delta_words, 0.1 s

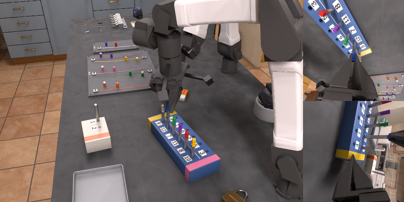R 50 507 707, -36 53 -77, -22 -85 -48, 0. L 35 439 625, 6 99 14, -95 2 30, 7. Camera 555, -1 56 83, 100 2 0

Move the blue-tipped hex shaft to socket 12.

R right 0 tipaway 0 L down 10 ccw 1 close 7
